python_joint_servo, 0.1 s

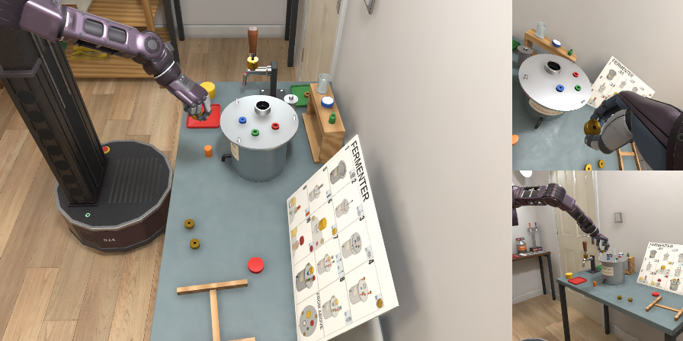R joints 88 78 -121 97 -138 36 -108, 465 -430 1015, 0 0 -100, 93 -36 0, 18, tips 12 22 104, 20 54 105, 5 52 105, -8 36 47, -18 35 43. Torso joints 840. Base. Camera 573 -1218 1722, 3 65 -76, 100 -4 1
arm.servo_j([1.535, 1.366, -2.105, 1.700, -2.410, 0.632, -1.879])
arm.gripper.move(0.018)
arm.move_thumb(0.012, 0.022, 0.104)
arm.move_index(0.020, 0.054, 0.105)
arm.move_middle(0.005, 0.052, 0.105)
arm.move_ring(-0.008, 0.036, 0.047)
arm.move_little(-0.018, 0.035, 0.043)
torso.move(0.840)
base.move(0.000, 0.000, 0.000)

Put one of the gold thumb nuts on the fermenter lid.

arm.servo_j([1.533, 1.363, -2.107, 1.688, -2.401, 0.623, -1.887])
arm.gripper.move(0.004)
arm.move_thumb(0.014, 0.036, 0.100)
arm.move_index(0.018, 0.045, 0.102)
arm.move_middle(0.005, 0.046, 0.102)
arm.move_ring(-0.009, 0.036, 0.047)
base.move(0.007, -0.028, 0.065)
